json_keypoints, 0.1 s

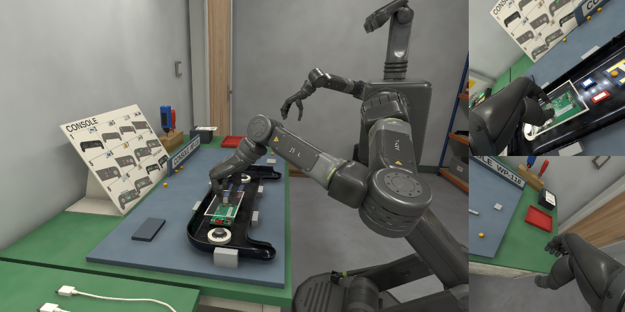R 418 -311 169, 0 0 -100, 100 -1 0, 60, tips 15 9 125, 21 84 126, 4 84 125, -12 84 122, -28 87 109. L 380 457 78, 0 0 -100, -96 -28 0, 2, tips 16 -34 124, 17 -57 126, 6 -45 62, -11 -43 56, -22 -41 51. Base. Camera 52 1052 428, 43 -85 -32, -89 -45 1
{"right": {"points": [417.8, -311.2, 288.8, 378.0, -311.0, 168.7, 458.2, -311.5, 168.9], "thumb": [15.1, 9.2, 124.6], "index": [20.7, 84.5, 125.7], "middle": [3.9, 84.3, 125.4], "ring": [-12.3, 84.4, 121.9], "little": [-27.7, 87.2, 109.3]}, "left": {"points": [380.3, 457.2, 198.1, 369.1, 454.2, 78.1, 390.3, 460.4, 78.1], "thumb": [16.0, -34.0, 124.0], "index": [16.7, -57.4, 125.6], "middle": [6.1, -44.8, 62.5], "ring": [-10.5, -43.0, 55.7], "little": [-22.1, -41.4, 51.2]}, "base": [0.0, 0.0, 0.000]}

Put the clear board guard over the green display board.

{"right": {"points": [417.7, -311.3, 288.8, 377.9, -311.1, 168.8, 458.0, -311.6, 168.9], "thumb": [15.1, 9.4, 124.6], "middle": [4.0, 83.9, 125.3], "ring": [-12.2, 84.6, 121.5], "little": [-27.7, 87.6, 109.2]}, "left": {"points": [381.4, 457.4, 197.2, 371.3, 454.6, 77.2, 390.5, 460.3, 77.2], "thumb": [18.4, -50.1, 118.7], "index": [19.0, -41.5, 119.0], "middle": [6.1, -44.8, 63.2], "ring": [-10.7, -43.3, 55.1], "little": [-21.4, -40.6, 51.4]}, "base": [0.1, 0.1, 0.000]}
